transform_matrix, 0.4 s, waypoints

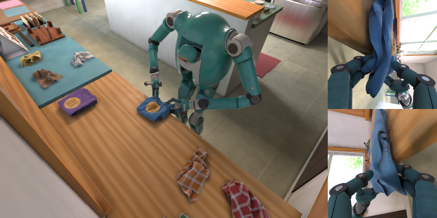R 358 -67 798, 61 75 -23, -1 -29 -96, 35, tips 0 -26 144, 12 26 146, -12 26 146. L 361 48 797, 59 -77 -24, 0 -29 96, 35, tips 0 26 145, 12 -25 146, -12 -25 146. Base. Camera 1003 665 1761, -47 -48 -74, -71 70 0
right matrix: 0.789 -0.013 0.615 0.358 -0.592 -0.286 0.754 -0.067 0.166 -0.958 -0.233 0.798; gripper: 0.035; thumb: 0.000 -0.026 0.144; index: 0.012 0.026 0.146; middle: -0.012 0.026 0.146
left matrix: 0.809 0.001 0.588 0.361 0.563 -0.290 -0.774 0.048 0.169 0.957 -0.235 0.797; gripper: 0.035; thumb: 0.000 0.026 0.145; index: 0.012 -0.025 0.146; middle: -0.012 -0.025 0.146
base: 0.000 0.000 0.000

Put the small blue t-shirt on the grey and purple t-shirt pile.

right matrix: 0.790 -0.001 0.613 0.359 -0.587 -0.290 0.756 -0.068 0.177 -0.957 -0.230 0.794; gripper: 0.016; thumb: 0.000 -0.013 0.142; index: 0.012 0.015 0.144; middle: -0.012 0.015 0.144
left matrix: 0.811 -0.008 0.585 0.361 0.557 -0.296 -0.776 0.049 0.180 0.955 -0.235 0.793; gripper: 0.009; thumb: 0.000 0.009 0.140; index: 0.012 -0.010 0.143; middle: -0.012 -0.011 0.143
base: 0.001 0.000 0.000
